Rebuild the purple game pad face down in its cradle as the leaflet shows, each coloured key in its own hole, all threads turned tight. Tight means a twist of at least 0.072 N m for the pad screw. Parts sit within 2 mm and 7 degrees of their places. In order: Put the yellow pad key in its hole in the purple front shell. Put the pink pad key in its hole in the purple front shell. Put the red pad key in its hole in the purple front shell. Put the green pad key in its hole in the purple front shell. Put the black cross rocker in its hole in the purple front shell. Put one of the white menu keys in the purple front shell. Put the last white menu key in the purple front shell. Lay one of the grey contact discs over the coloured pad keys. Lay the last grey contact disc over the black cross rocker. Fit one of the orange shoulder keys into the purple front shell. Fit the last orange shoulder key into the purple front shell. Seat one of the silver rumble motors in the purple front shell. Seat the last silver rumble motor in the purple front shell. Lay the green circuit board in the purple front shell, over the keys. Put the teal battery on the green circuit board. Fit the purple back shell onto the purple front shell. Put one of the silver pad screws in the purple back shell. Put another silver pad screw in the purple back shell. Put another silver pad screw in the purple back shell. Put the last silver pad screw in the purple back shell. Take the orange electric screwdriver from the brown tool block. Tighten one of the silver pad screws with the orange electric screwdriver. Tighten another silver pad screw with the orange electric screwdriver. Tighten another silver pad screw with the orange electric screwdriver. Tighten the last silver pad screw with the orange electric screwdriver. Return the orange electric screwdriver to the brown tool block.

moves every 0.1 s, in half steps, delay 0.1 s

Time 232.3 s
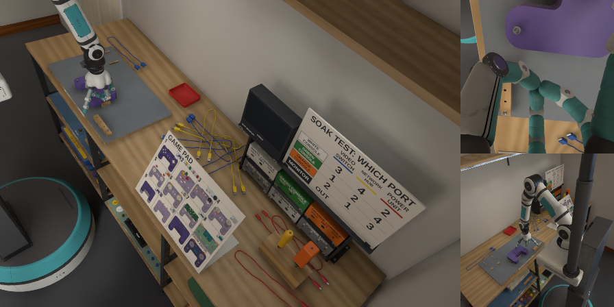C551 R401775533501600499599499483003t500491633i602467638m507507633r494507633l398467638e369619507

R477498595502528500500
R477498593502530500500
R478498587502528502500
R480498577502524502500
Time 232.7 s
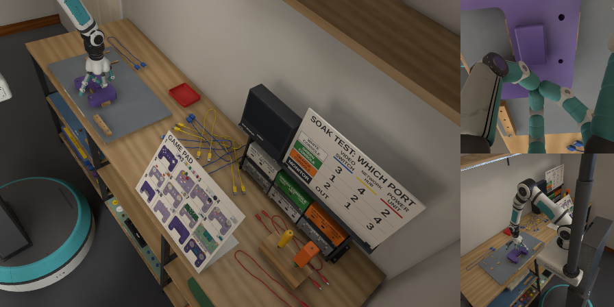C551 R396775552501600499593499464003t500491633i602467638m507507633r494507633l398467638e365621515

R484498564500520500500
R489498544500514500500
R493500526502508500500
R498502512
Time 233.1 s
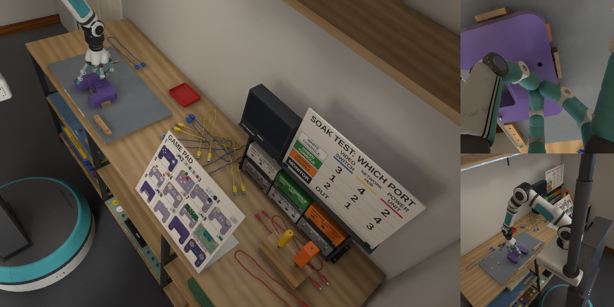C551 R393775565500600499587500451003t500491633i602467638m507507633r494507633l398467638e361626522

R500504502
R500504498
R500504496
hold
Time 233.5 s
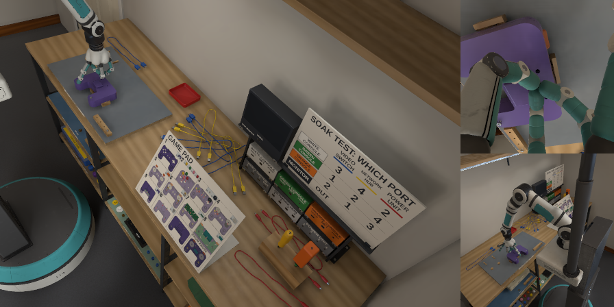C551 R393776566500600500587500451003t500491633i602467638m507507633r494507633l398467638e361626523

hold
hold
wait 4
R500506498
R500514498
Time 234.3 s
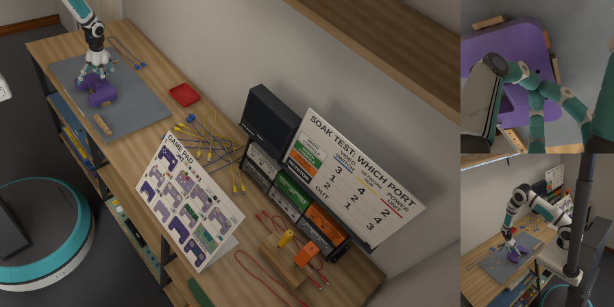C551 R393777566500600500587500451003t500491633i602467638m507507633r494507633l398467638e361627523

R500516498
R500510498
R500506496
hold
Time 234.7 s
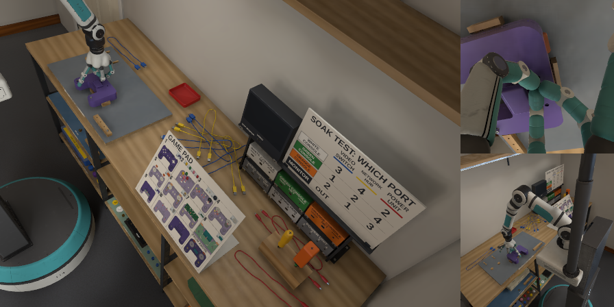C551 R393780566500600500587500451003t500491633i602467638m507507633r494507633l398467638e362629524

R502500498
R500500500
hold
R498498498
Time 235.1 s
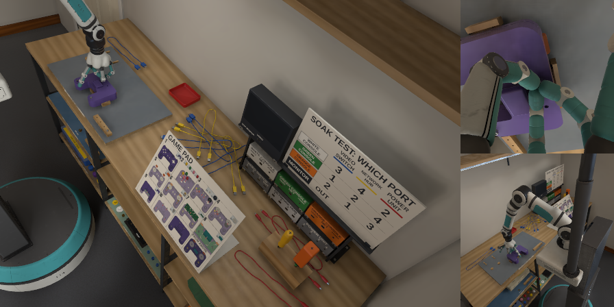C551 R393780566500600500587500451003t500491633i602467638m507507633r494507633l398467638e362630524

R498498496
hold
hold
hold
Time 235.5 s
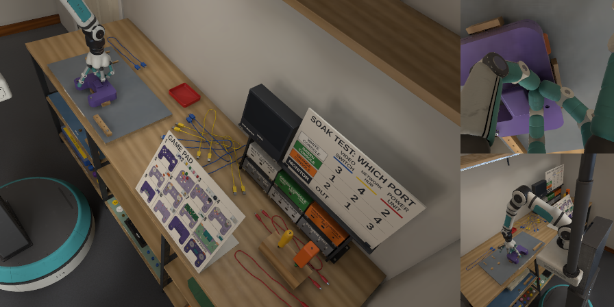C551 R393780566500600500587500451003t500491633i602467638m507507633r494507633l398467638e362630524

R500500498
hold
hold
Rt500502498
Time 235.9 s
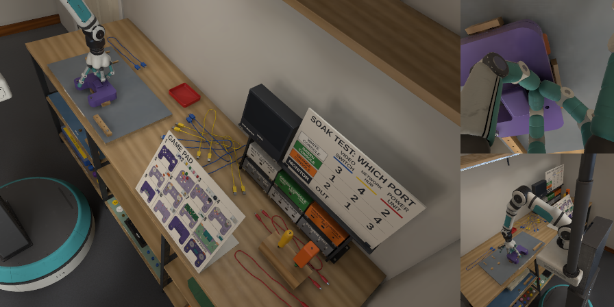C551 R393781566500600500587500451003t500491633i602467638m507507633r494507633l398467638e362630524

hold
Rr502499498
Rt500501499r501499499
Rm499500500r501500500
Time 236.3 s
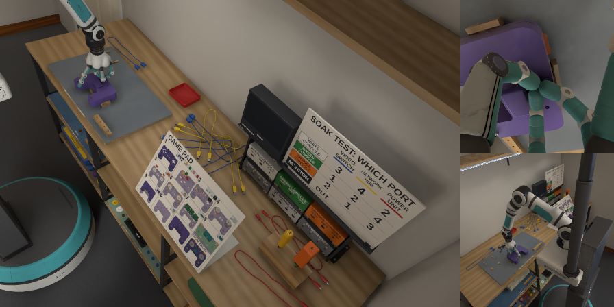C551 R393781566500600500587500451004t500491632i602467638m507507633r493507633l398467638e362630524

Rt500499500m500501500r500501500
Rm501501500
Rt500498501i501500500r499501500l499500500
Rt500495500i506498496m502504499r498504499l495498496
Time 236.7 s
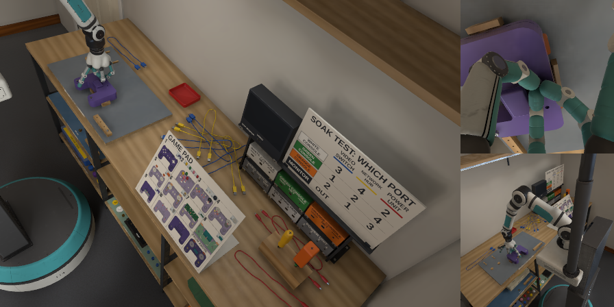C551 R393781566500600500587500451005t500490632i602467638m508508634r493508633l398466638e362630524

Rt500494500i508497494m502505499r498505499l493498494
Ri508497494r498504500l493498494
Ri506498495l494498495
Rl496499496
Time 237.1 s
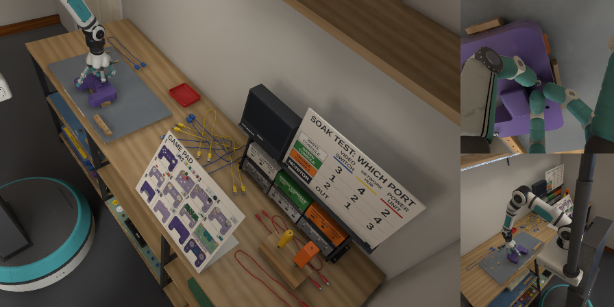C551 R393781566500600500587500451016t500484633i611464631m510512633r491513632l390464631e362630524

hold
Ri501500499
Rl496499496
Rl496499496
Ri502499498
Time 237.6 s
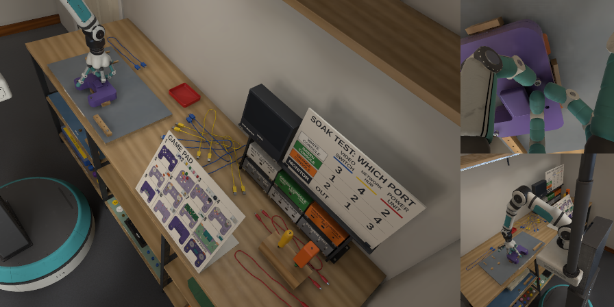C551 R393781566500600500587500451016t500484633i611464631m510513633r491513633l390464632e362630524

R500496496m500501500l496499496
R502490488l496499496
R507482478i501500499
R513480456
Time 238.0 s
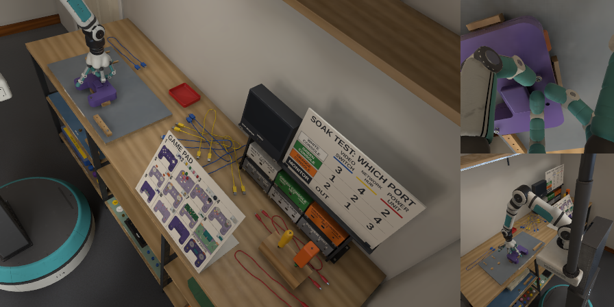C551 R394779564500600500587500451017t500484633i613463629m510513633r491513633l390465632e362628523

R518482432
R522488417
R527494407
R527498403
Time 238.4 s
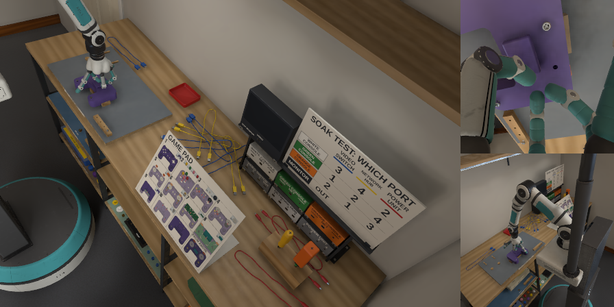C551 R399776547500600500587500451017t500484633i613463629m510514633r491513633l390465632e367622514

R527498403
R527498403
R529498403
R527500401
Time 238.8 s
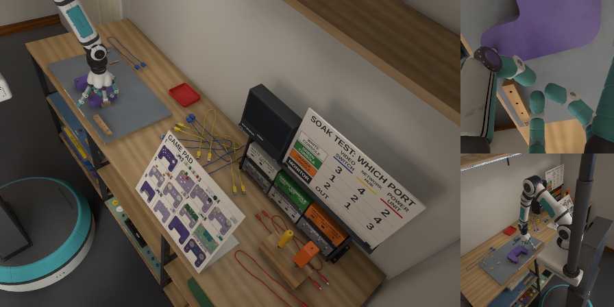C551 R404776528500600500587500451017t500484633i613463629m510514633r491513633l390465632e372620506

R527500403
R527498405
R525498409
R520498419
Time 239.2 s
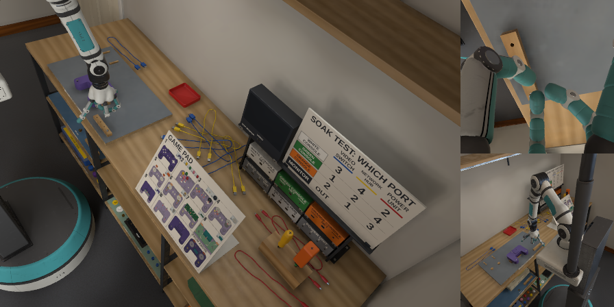C551 R411776504500600500587500451017t500484633i613463629m510514633r491513633l390465632e379618490

R518498432
R513498452
R507500470
R502504486
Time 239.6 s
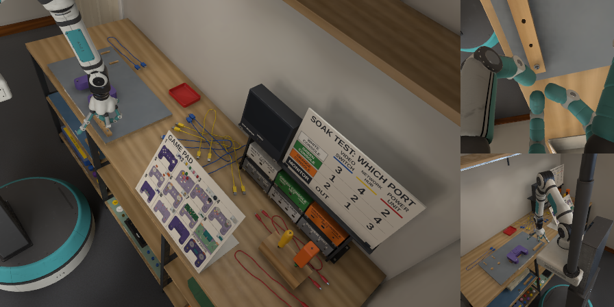C551 R414776493500600500587500451017t500484633i613463629m510514633r490513633l390465632e381618483

R500508496
hold
R498502498
R498500498
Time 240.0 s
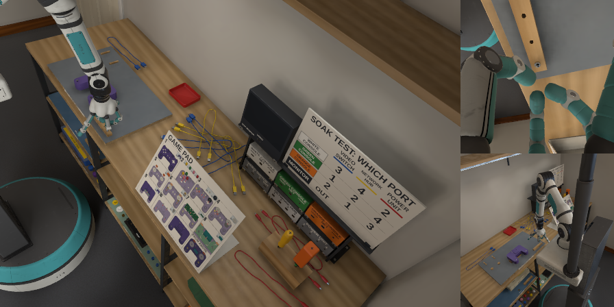C551 R414778493500600500587500451017t500484633i613463629m510514633r490513633l390465632e382619483

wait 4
R498498500
hold
hold
hold
R500508500
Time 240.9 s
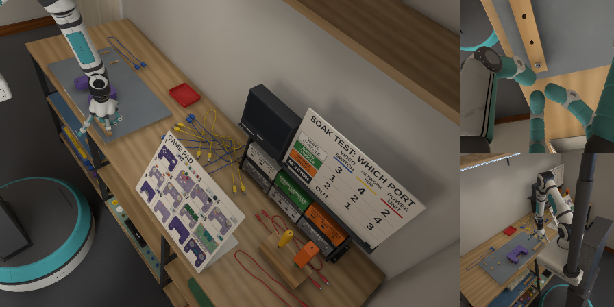C551 R414778493500600500587500451017t500484633i613463629m510514633r490513633l390465632e382619483

R500518500
R498526500
R498532498
R498530498
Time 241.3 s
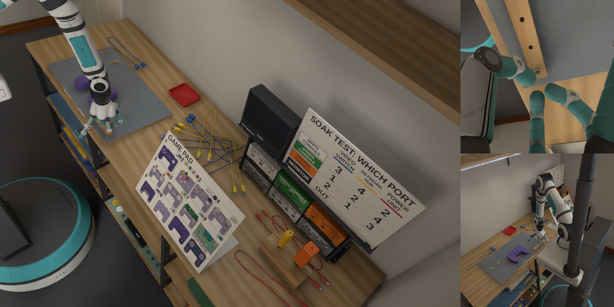C551 R414783493500600500587500451017t500484633i613463629m510514633r490513633l390465632e385622484

R500524498
R498518500
R498510500
R498504498
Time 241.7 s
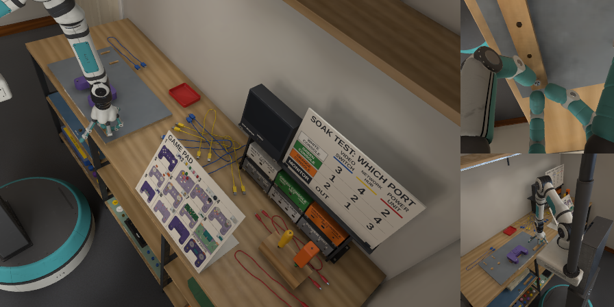C551 R414788493500600500587500451017t500484633i613463629m510514633r490513633l390465632e388627485

hold
hold
Rt500502500m499498500r501499500l497499497
Rt500505500m497496500r503496500
Rm497496500
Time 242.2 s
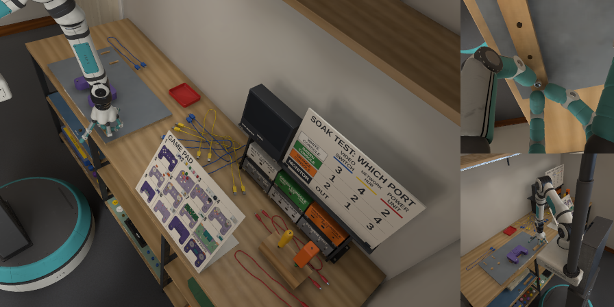C551 R414788493500600500587500451015t500485633i613463629m509513633r491512633l390465632e388627485

Rt500505500m497496500r503496500
Rt500505500m497496500r503496500
Rt500505500m497496500r504496500
Rt500505500m496495500r504495501
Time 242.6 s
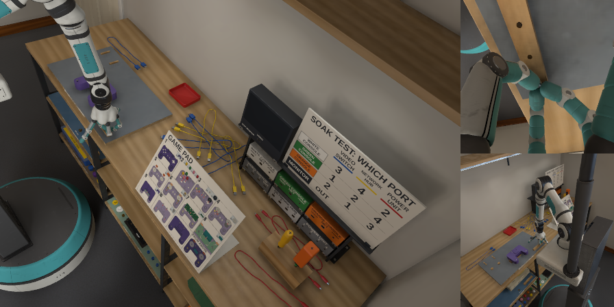C551 R414788493500600500587500451004t500491633i613463629m507508634r494508634l391465632e388627485

Rt500501498i499500501m498498497r502498497
R498502500500502500500t500502497i496501504l499499499
Ri495502505l501500501
Rl502500501
